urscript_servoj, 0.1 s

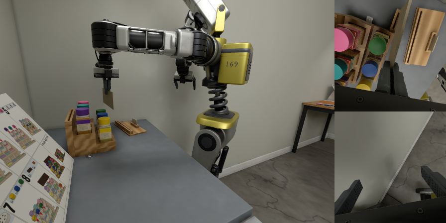R joints 142 -7 -132 135 -60 67 0, 255 -164 253, 12 -64 -76, -98 -19 0, 110. L joints 90 52 -90 91 90 -90 17, 487 278 233, 0 0 -100, -38 -92 0, 3. Torso joints 488. Base. Camera -195 779 344, 51 -82 -25, -84 -54 4
servoj([2.4845, -0.1290, -2.3031, 2.3492, -1.0451, 1.1664, 0.0018]) # right
rq_move(0) # right
servoj([1.5762, 0.9024, -1.5761, 1.5841, 1.5697, -1.5680, 0.2888]) # left
rq_move(249) # left
set_torso([0.488])
set_base([0.000, 0.000, 0.0000])

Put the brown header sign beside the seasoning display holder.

servoj([1.6249, 0.9713, -1.5402, 1.5227, 1.5932, -1.6441, 0.1298]) # left
rq_move(255) # left
set_base([0.000, 0.000, 0.0004])
